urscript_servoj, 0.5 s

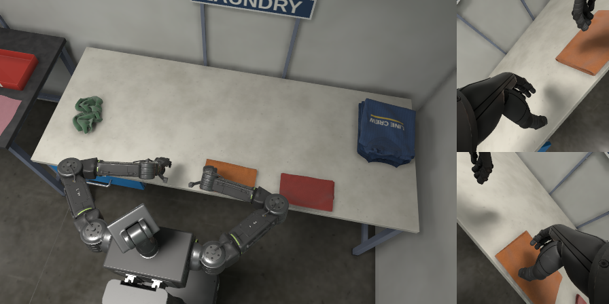R joints 80 45 -95 125 44 -73 75, 466 -99 954, -5 -1 -100, 98 21 -5, 50, tips 13 8 105, 18 70 105, 3 71 105, -11 71 103, -23 73 92. L joints 80 46 -95 125 45 -72 74, 465 102 953, -5 1 -100, -98 21 5, 50, tips 13 -8 104, 18 -71 105, 3 -71 105, -10 -71 102, -23 -72 92. Torso joints 755. Base. Camera -139 -277 2467, 45 6 -89, 18 -98 2
servoj([1.3927, 0.7929, -1.6518, 2.1752, 0.7707, -1.2765, 1.3054]) # right
rq_move(98) # right
set_thumb([0.013, 0.008, 0.105]) # right
set_index([0.018, 0.070, 0.105]) # right
set_middle([0.003, 0.071, 0.105]) # right
set_ring([-0.011, 0.071, 0.103]) # right
set_little([-0.023, 0.073, 0.092]) # right
servoj([1.3987, 0.8113, -1.6609, 2.1775, 0.7775, -1.2586, 1.2959]) # left
rq_move(97) # left
set_thumb([0.013, -0.008, 0.104]) # left
set_index([0.018, -0.071, 0.105]) # left
set_middle([0.003, -0.071, 0.105]) # left
set_ring([-0.010, -0.071, 0.102]) # left
set_little([-0.023, -0.072, 0.092]) # left
set_torso([0.755])
set_base([0.000, 0.000, 0.0000])

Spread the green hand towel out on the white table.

servoj([1.3931, 0.7899, -1.6518, 2.1750, 0.7703, -1.2794, 1.3070]) # right
servoj([1.3984, 0.8133, -1.6609, 2.1785, 0.7774, -1.2574, 1.2955]) # left
rq_move(98) # left
set_base([0.027, 0.144, -0.0018])
